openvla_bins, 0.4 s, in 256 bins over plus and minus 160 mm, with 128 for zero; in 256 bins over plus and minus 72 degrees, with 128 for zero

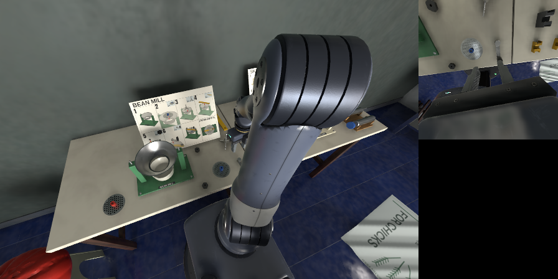R 129 33 693, 1 63 78, 88 -38 29, 42. Base. Camera 742, 0 -62 -79

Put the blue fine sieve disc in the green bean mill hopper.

89 170 166 129 125 124 98 128 128 128
